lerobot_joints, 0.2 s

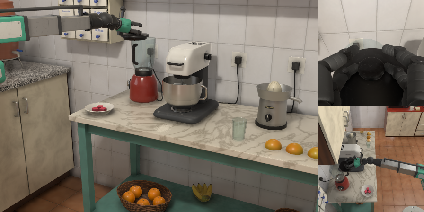R joints -74 129 133 40 -20 49, 272 950 420, 6 96 -26, 100 -6 0, 37, tips 19 -27 147, 18 26 147, -18 30 147, -18 -30 147. Torso joints 954. Camera 1345 -744 658, -46 83 -31, 88 48 0
{"j1.pos": -73.8, "j2.pos": 129.0, "j3.pos": 133.1, "j4.pos": 39.7, "j5.pos": -19.7, "j6.pos": 48.5, "grip.pos": 29, "thumb_x.pos": 18.7, "thumb_y.pos": -26.5, "thumb_z.pos": 146.6, "index_x.pos": 18.4, "index_y.pos": 26.3, "index_z.pos": 146.7, "middle_x.pos": -18.4, "middle_y.pos": 29.9, "middle_z.pos": 146.8, "ring_x.pos": -18.4, "ring_y.pos": -29.8, "ring_z.pos": 146.7, "t1.pos": 953.6}

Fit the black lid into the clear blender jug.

{"j1.pos": -75.4, "j2.pos": 153.9, "j3.pos": 157.9, "j4.pos": 37.3, "j5.pos": -18.9, "j6.pos": 51.0, "grip.pos": 30, "thumb_x.pos": 18.7, "thumb_y.pos": -26.8, "thumb_z.pos": 146.6, "index_x.pos": 18.4, "index_y.pos": 26.1, "index_z.pos": 146.8, "middle_x.pos": -18.4, "middle_y.pos": -9.2, "middle_z.pos": 129.9, "ring_x.pos": -18.4, "ring_y.pos": 9.1, "ring_z.pos": 130.4, "t1.pos": 953.6}
